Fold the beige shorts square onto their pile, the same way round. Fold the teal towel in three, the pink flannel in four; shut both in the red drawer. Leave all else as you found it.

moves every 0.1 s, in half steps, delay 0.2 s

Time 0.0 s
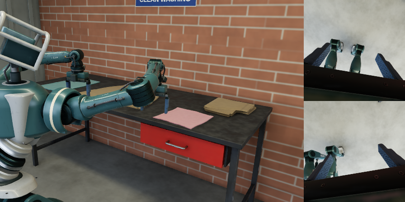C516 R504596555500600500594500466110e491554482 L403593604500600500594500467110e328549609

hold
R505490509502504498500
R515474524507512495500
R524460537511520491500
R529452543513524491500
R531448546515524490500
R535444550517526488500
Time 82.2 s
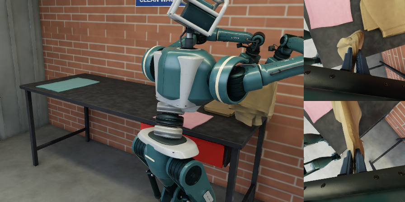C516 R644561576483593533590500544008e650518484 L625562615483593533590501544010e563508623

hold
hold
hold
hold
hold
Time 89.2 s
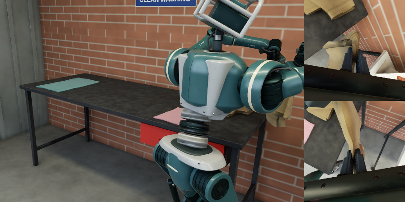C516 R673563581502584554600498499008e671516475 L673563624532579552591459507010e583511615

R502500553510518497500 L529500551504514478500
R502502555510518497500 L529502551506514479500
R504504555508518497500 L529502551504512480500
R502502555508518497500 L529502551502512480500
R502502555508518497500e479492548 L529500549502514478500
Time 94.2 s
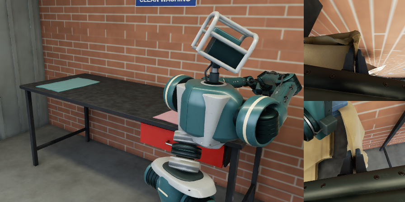C516 R677596635546565560582495443008e645553528 L700596671591533525539411477006e582576624

hold
hold
hold
hold
hold
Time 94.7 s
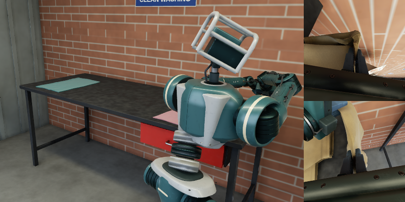C516 R677597635546565560582495443008e645553528 L700597671591533525539411477006e582577624

hold
hold
B499503500
B497508500
B494514500
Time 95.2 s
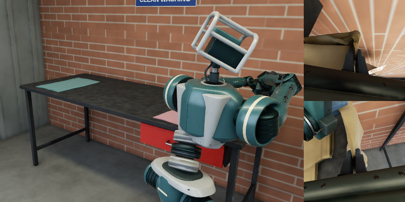C516 R677597635546565560582495443008e645553528 L700597671591533525539411477006e582577624

B492520500
B490526500
B488530500
B487532500
B487534500
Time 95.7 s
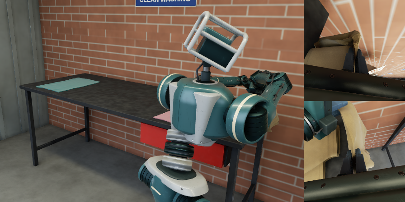C516 R668597641546565560582495443008e637553533 L691597677591533525539411477006e575577629

B487534500
B487533500
B488531500
B489529500
B490524500
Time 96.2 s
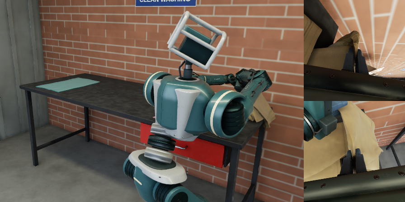C516 R653597652546565560582495443008e621553544 L676597687591533525539411477006e558577640

B492518500
R500498498500500500500 B495512500
B498506500
hold
hold
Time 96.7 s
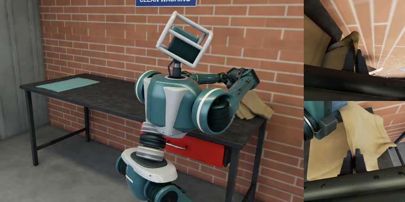C516 R642597659546566560582494443008e610553551 L665597694591533525539411477006e547577648

hold
hold
L500500500
hold
hold
hold
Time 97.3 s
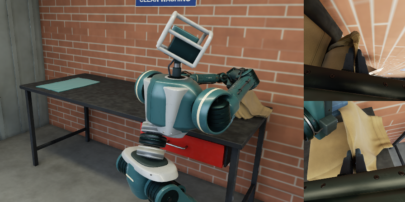C516 R642597659546566560582495443008e610554552 L665597694591533525539411477006e547577648

B498504500
B495511500
B492519500
B489525500
B487529500
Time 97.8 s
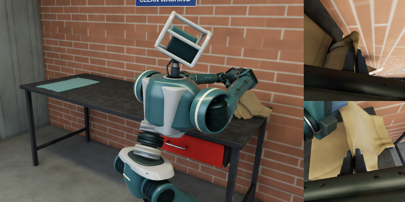C516 R639597661546566560582495443008e608554553 L663597696591533525539411477006e545577649

B487530501
B488528501
R500500500 B490524500
B492518500
B495510500
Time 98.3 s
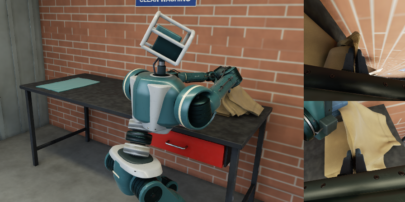C516 R624597670546566560582494443008e594554562 L648597705591533526539411477006e531577658

hold
hold
hold
hold
hold
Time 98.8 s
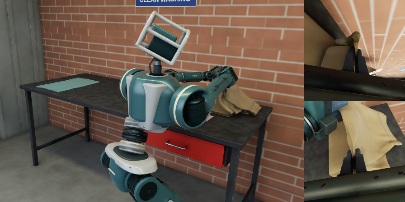C516 R621597672546566560582495443008e589554565 L645597707591533525539411477006e526577661

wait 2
R496506504 L496506504502500502500
R491514505500498502500 L491514507504500504500
R487520509502496502500 L487522509505500507500
R485522508504494502500 L485524508507502509500
R481526510502494502500 L485524510507502511500
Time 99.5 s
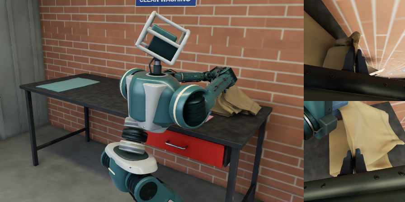C516 R620599673544566560583495444008e589555565 L643599708590535526541412476006e526577661

R483526510502494504500 L485528512507502511500
R481528512504494504500 L482530514507502511500
R481530512504494504500 L480530514509500513500
R478530514502494504500 L480530514509500513500
R478532514502494504500 L480530514509502513500
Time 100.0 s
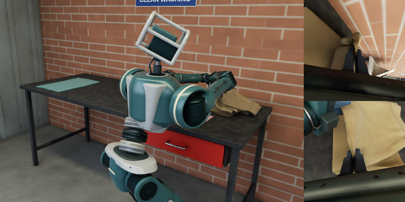C516 R615607676539566564586499449008e589559566 L639607711586542527549419469006e524578662

R478532514504492504500 L480534514509502513500
R481530512504492502500 L482532514509502513500
R481528512504494502500 L482530514507502511500
R481528512502494504500 L483528512507502511500
R481524510502494504500e493516507 L485526512507500511500
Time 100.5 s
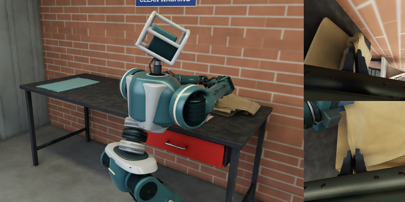C516 R610615679532566568589503455008e588565568 L633615715581550529558428462006e523579663

R483522508502494504500e493512505 L487524511507500511500
R485520508502496502500 L487520509505500509500
R487520507502496502500 L489518509505500507500
R489514505 L493512507
hold
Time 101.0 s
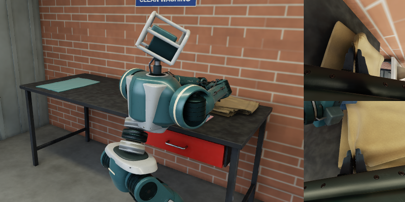C516 R606621682528565570591506459008e586570570 L629621718577556531564436458006e522581663

R494510501
L500504502
hold
hold
R492506501500498502510 L496500504500500502512
R488502501500498502522 L489496505500500502524
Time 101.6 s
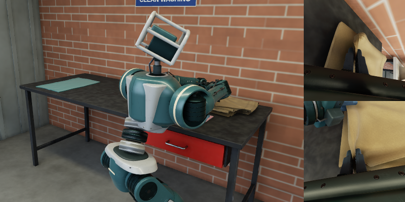C516 R606621682527565571591506459008e586571570 L629622718577556532564437457006e522581664

R488498501 L487494505
R494490499500500502521 L486492502500500500519
R494492499 L486492502
R492494499500500500511 L488492503500502500511
R492494499 L488492503
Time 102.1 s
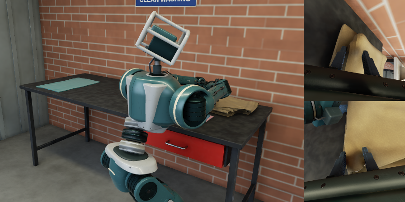C516 R603621683526566571591507460039e586570570 L626621719576557532565437457039e518580666

R494492499 L486492502
R492492499 L485494504
R492494501 L488494503
R496496502 L492496501
R498498500
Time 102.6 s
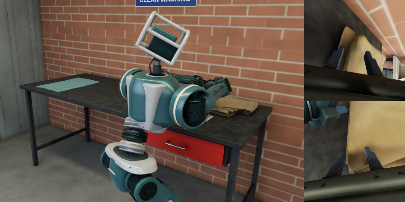C516 R601619682526566571591507460050e586568570 L622619720576557531565437457050e514578669

hold
hold
R498480480498500500500 L482476498499502506504
R499460458496500498503 L462452494501504512509
R500448442494500495500e535426458 L453436489500504514500
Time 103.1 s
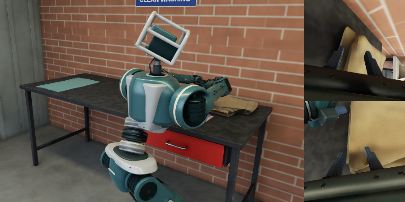C516 R601618682526566571591507460050e586567570 L621619720576557531565437457050e512578670

R501448436492500497500e531426453 L454440483500506516507
R506452428490500497500e530432445 L460444476500510520500
R507454420488500499503e531438439 L466446464501512526506
R508458412486500502500e532446433 L469446454501514530500
R510460409485500504500e532452429 L469448450498516532507
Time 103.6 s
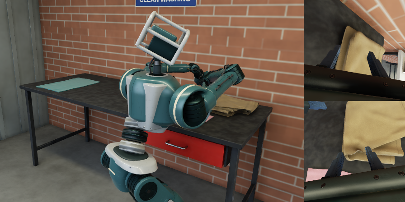C516 R601605665528569566592501460056e595549558 L609602716568569527571449452071e502566673

R512464405483498506500e530460425 L472452447498518532500
R515466401483500508503e529466421 L474452443500518532507
R519470399483500508500e527474418 L477456437500518534500
R521472400483500508500 L481458436498518534504
R523476398483500506500 L487464432498516532500
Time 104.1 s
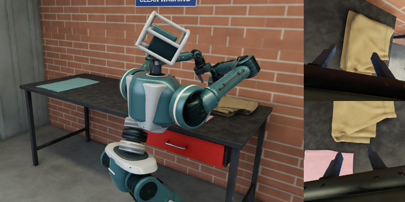C516 R604594639525579556592500460059e603537538 L601588702548586519575471440086e502554671

R523480400483500506500 L492472431499516530500
R524486406483500506500e512494425 L496478431499516528500
R524492412485500506500e510498431 L501482432499514526500
R523494418487498507500e509504435 L505488434499512524500
R522498430489498505500e506506444 L506492442500510520500
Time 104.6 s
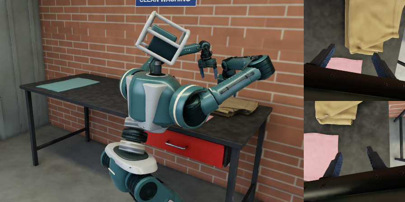C516 R610589612520587545592500460059e608534516 L598580683524596513570492429090e511545664

R515500459492500503500 L506496466501506512500
hold
R500500500
hold
B499500500
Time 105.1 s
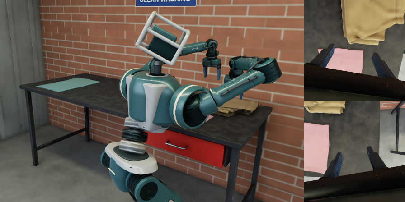C516 R614588600517591539592500460059e610534504 L599578673513598512566500425090e519542658

L500500500 B491502505
B477506512
B462509520
B453511524
B451512525
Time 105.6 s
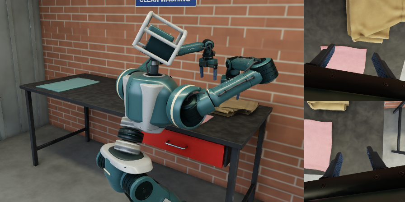C516 R606588601515591539593500462059e606534505 L590579673512598512568500427090e513542657

B457510522
B469507516
B485504508
B496503503
B495506504
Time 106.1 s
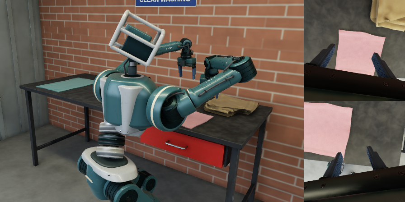C516 R580588600513591540595500470059e587534504 L558578671512598513573500432090e481542648

B487511509
B479517513
B472522517
B467526520
B463529523
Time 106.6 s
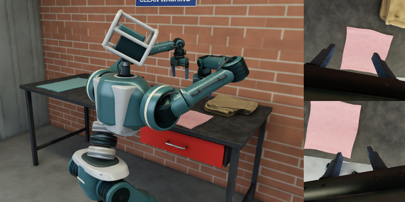C516 R569588603511591541596500473059e580534507 L545578674511598513576500434090e470542648

B459531525
B457533527
B456535528
B455535528
L500500500 B456534528
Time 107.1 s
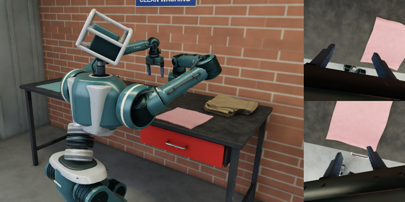C516 R535588610508591541598500482059e556534515 L504578678510598514581500442090e434542645

B457533527
B460531525
B463529523
B468525520
B473521517
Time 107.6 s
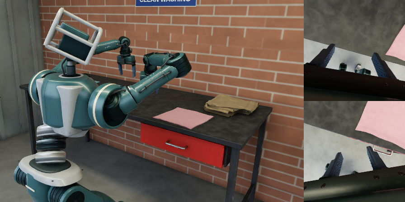C516 R497588614503591542600500492059e527534522 L460578678509598515587500450090e392542638

B479517513
B486512510
B492507506
hold
hold
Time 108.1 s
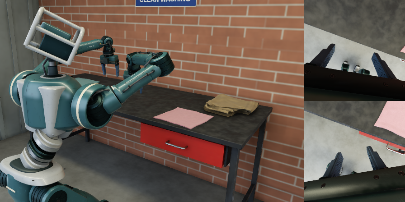C516 R477588615501591542600500497059e510534524 L436578677508598516589500455090e369542633

R526508479501496492500 L497504492
R551518455502492486500 L492506483500498500497
R565522443504490482500 L490506477500496500497
R569526441504488478497e526520426 L492506477
R573530440505488476500e523524422 L490508477500498500500
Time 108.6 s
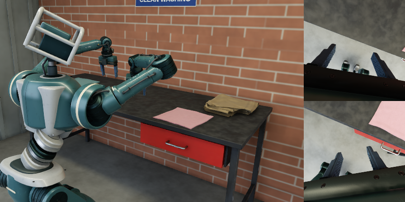C516 R485591608506590543600493501059e513536519 L435579674508598516590500456087e365542633

R577534438503488476500e523534420 L489510473500498500500
R577538442503488476500e520540424 L487510470500496500500
R575542444503486474496 L487510470498496500497
R570544447505486472500 L487510470498496500500
R566548453505486470500e512572431 L487512468
